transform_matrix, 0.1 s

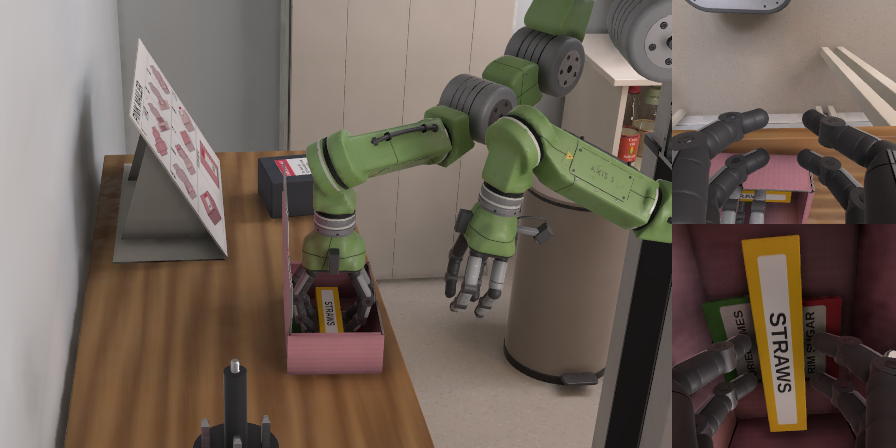R 484 134 36, 0 0 -100, -100 7 0, 47, tips 18 -33 146, 18 30 147, -18 30 147, -18 -32 147. L 295 187 97, 21 0 -98, -1 100 0, 26, tips 19 22 146, 18 -20 145, -18 -20 146, -18 19 146. Base. Camera 612 1482 866, -9 -89 -45, -100 8 3
right matrix: -0.067 -0.998 0.004 0.484 -0.998 0.067 -0.003 0.134 0.003 -0.004 -1.000 0.036; gripper: 0.047; thumb: 0.018 -0.033 0.146; index: 0.018 0.030 0.147; middle: -0.018 0.030 0.147; ring: -0.018 -0.032 0.147
left matrix: -0.978 -0.005 0.209 0.295 -0.006 1.000 -0.002 0.187 -0.209 -0.003 -0.978 0.097; gripper: 0.026; thumb: 0.019 0.022 0.146; index: 0.018 -0.020 0.145; middle: -0.018 -0.020 0.146; ring: -0.018 0.019 0.146
base: 0.000 0.000 0.000

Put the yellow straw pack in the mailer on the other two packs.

right gripper: 0.050; index: 0.018 0.033 0.147; middle: -0.018 0.033 0.147; ring: -0.018 -0.035 0.147
left matrix: -0.978 -0.005 0.209 0.295 -0.006 1.000 -0.002 0.187 -0.209 -0.003 -0.978 0.098; gripper: 0.033; thumb: 0.019 0.025 0.147; index: 0.018 -0.025 0.146; middle: -0.018 -0.024 0.146; ring: -0.018 0.025 0.147
